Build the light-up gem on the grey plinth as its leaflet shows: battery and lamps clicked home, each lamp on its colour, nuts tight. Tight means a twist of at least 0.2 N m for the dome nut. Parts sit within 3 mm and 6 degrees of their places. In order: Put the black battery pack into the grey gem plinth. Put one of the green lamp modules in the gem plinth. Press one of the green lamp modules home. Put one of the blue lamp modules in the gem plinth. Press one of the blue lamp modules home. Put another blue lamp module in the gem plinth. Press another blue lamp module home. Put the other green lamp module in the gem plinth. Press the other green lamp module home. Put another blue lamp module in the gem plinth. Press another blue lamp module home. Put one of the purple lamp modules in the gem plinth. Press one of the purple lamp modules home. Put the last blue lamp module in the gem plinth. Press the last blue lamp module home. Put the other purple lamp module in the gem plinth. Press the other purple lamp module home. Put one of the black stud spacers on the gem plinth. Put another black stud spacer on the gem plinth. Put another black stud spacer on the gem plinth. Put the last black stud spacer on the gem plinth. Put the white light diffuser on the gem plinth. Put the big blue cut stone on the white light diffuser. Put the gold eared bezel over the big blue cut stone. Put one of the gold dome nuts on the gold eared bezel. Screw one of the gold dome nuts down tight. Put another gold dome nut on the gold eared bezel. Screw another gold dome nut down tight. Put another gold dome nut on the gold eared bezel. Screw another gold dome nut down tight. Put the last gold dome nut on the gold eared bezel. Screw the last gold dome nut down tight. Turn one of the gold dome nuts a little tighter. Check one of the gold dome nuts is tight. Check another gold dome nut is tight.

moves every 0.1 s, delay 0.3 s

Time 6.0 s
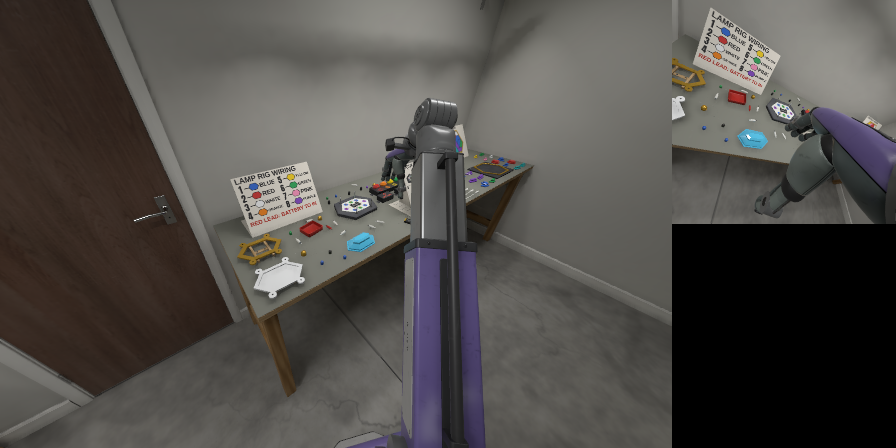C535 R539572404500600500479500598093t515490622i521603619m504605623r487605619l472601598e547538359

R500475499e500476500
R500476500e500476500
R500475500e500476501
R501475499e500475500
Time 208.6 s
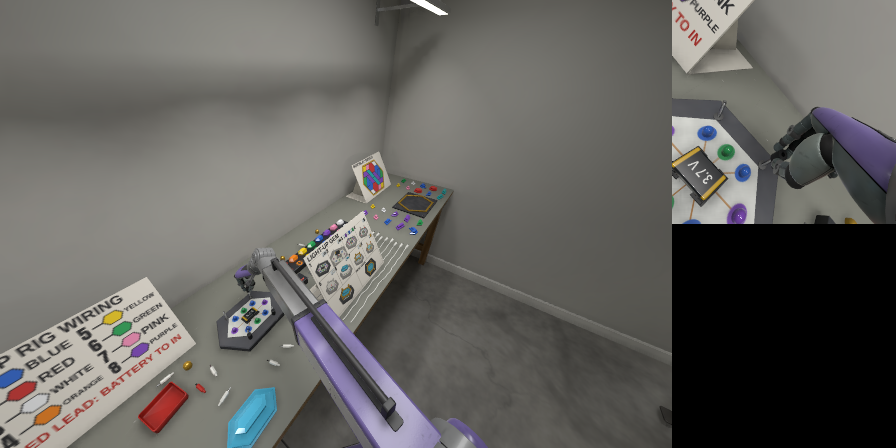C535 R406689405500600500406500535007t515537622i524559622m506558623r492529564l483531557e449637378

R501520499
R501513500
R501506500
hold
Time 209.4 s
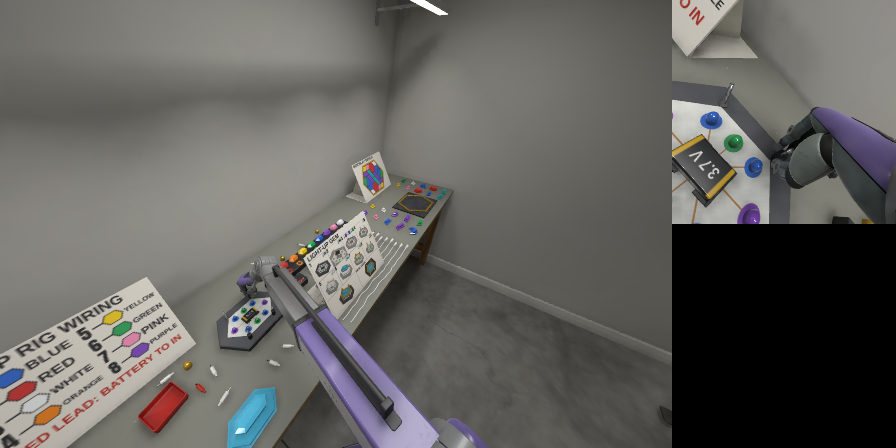C535 R406699405500600500406500535007t515536622i524559622m506558623r492529564l483531557e448645378

Rt500499500r499500500l499500500
R501498500r500500499l500500499
R501490500t500499500i500501500m500501500r500500499l501500500
R502480500500499500500t500499500l501500500
R506463504t500495500i500506500m500506500r500500501l500500501
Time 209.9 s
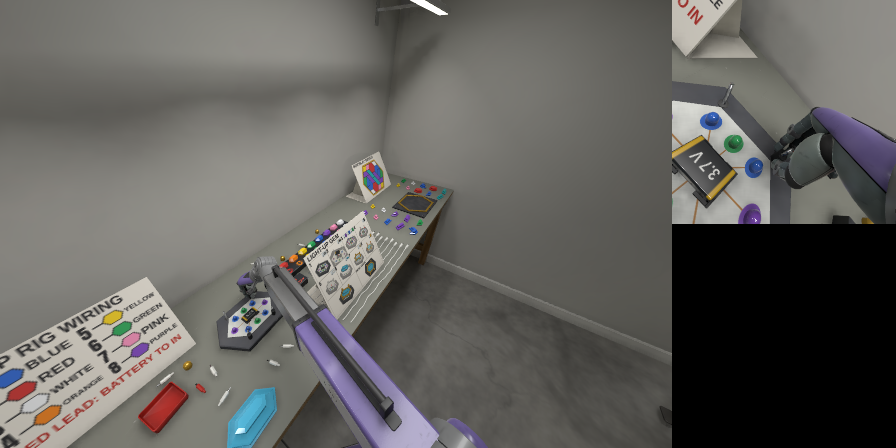C535 R406699405500600500407500536010t515535622i524560622m506559623r492529565l483531557e448645378

R511452509t500491500i500510501m500509500r499501507l500500506
R519447518i500510501r499501506l500499507
R526449524t500496500i500506501l499501507
R531452529i500501500r500501503l500501504
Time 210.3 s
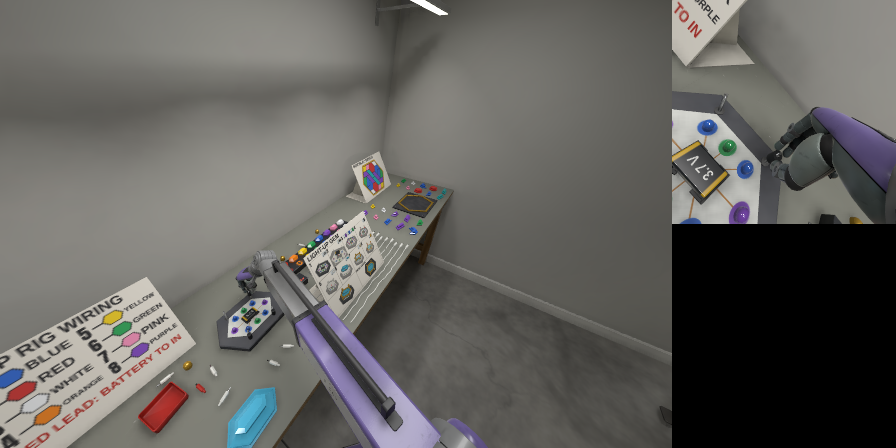C535 R407690406500600501406500535016t515532622i524564622m506563623r493529565l483531557e449640379

R533454531500499500500m501501500r500501503
R533456532i500498500r500501503l500501502
R531459530i500498500r499501503l500501502
R525467523r499501503l500501502
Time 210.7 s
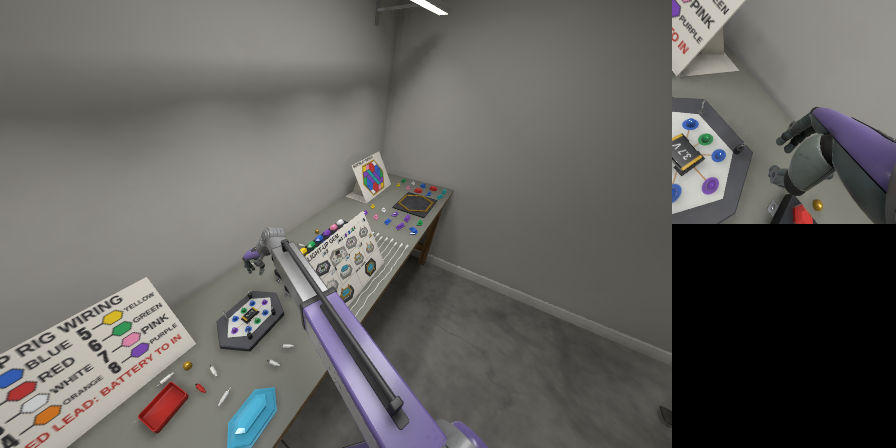C535 R417671415500600501406500535029t515526622i524571623m506569623r492530572l482531564e456623386

R518477516r500500503l500501505
R509488507r500500502
R504494503
hold
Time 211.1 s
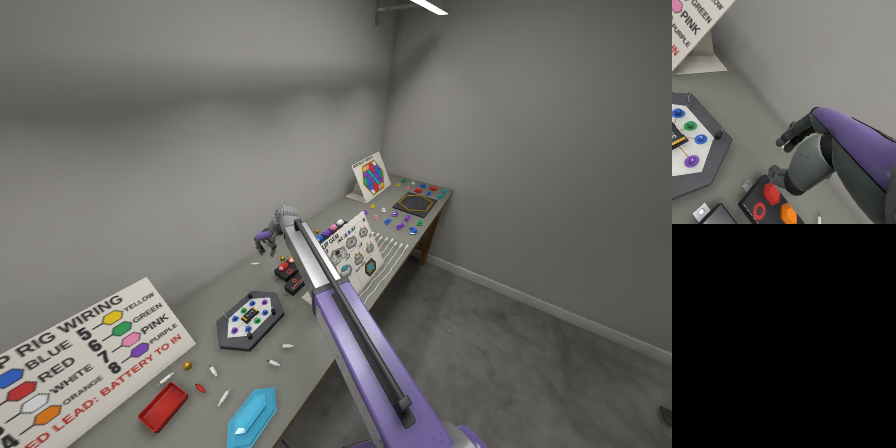C535 R427657426500600500406500534028t515526622i524569623m507570623r491531576l482532566e465610397

hold
Rl500500501
hold
hold
R501499498
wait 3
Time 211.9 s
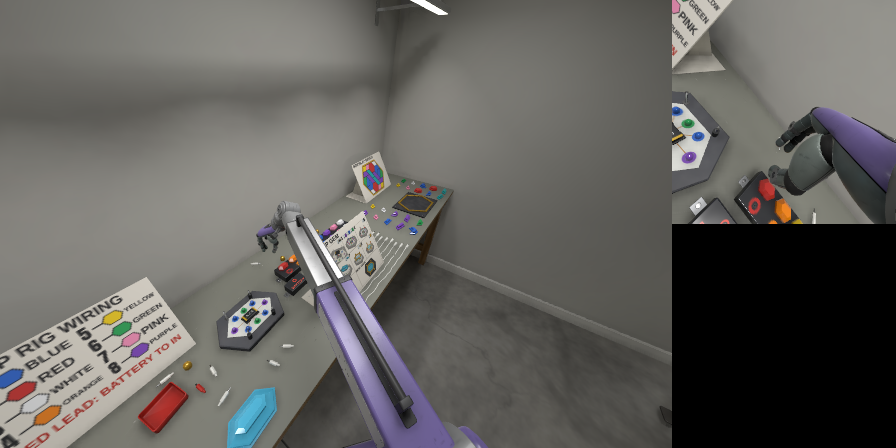C535 R428655427500600500406500534028t515526622i524569623m507570623r491531578l482532570e467608399

hold
B504495498
B511485494
B519473490
B525463486
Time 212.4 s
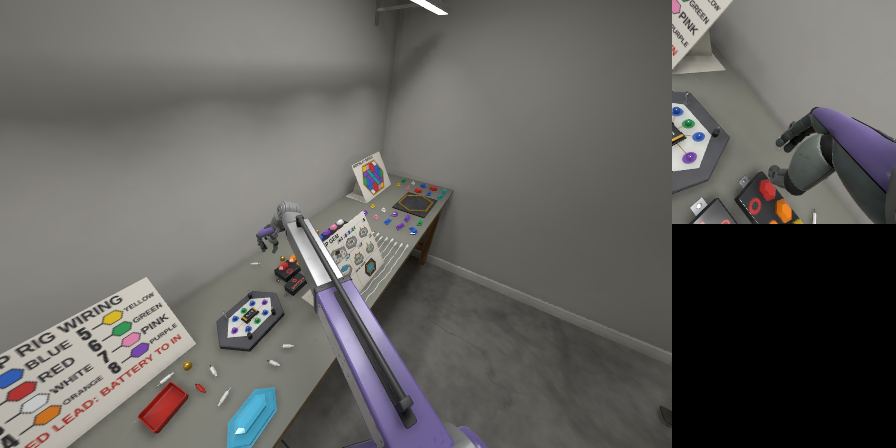C535 R428655427500600500406500534028t515526622i524569623m507570623r491531578l482532570e467608399

B531455483
B535450480
B537447479
B536447479
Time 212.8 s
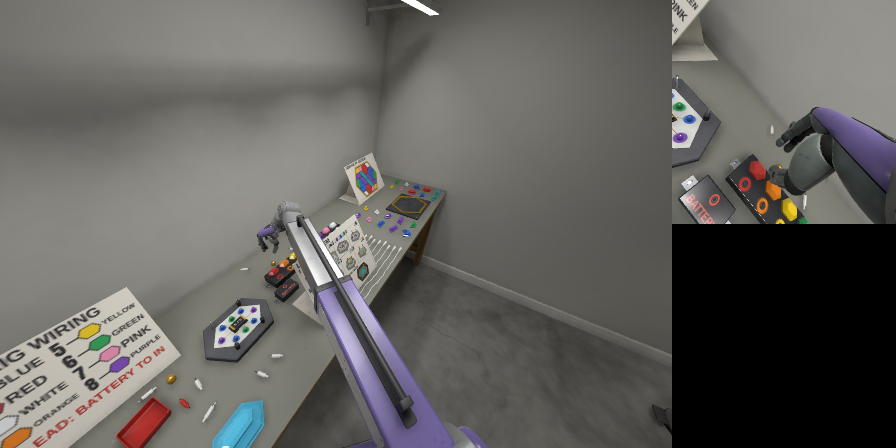C535 R429655428500600501406500534028t515526622i524569623m507570623r491531578l482532570e468607399

B534450480
B531455482
B526463486
B520471489
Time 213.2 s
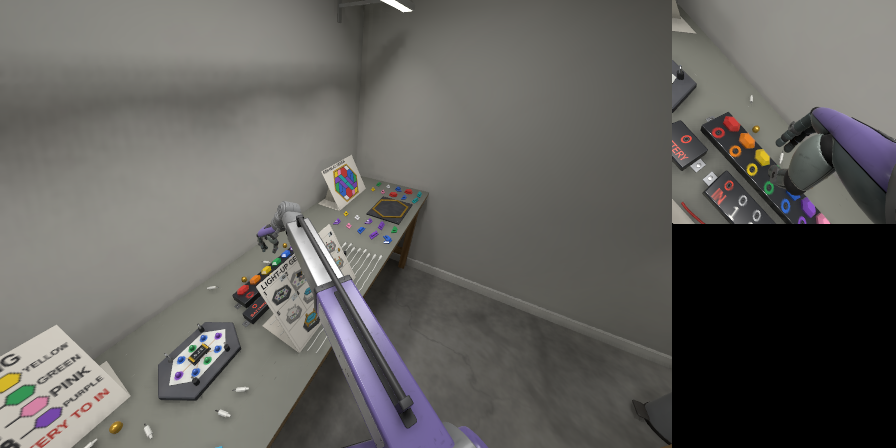C535 R428655427500600500406500534028t515526622i524569623m507570623r491531578l482532570e471608401

B513482493
hold
hold
hold
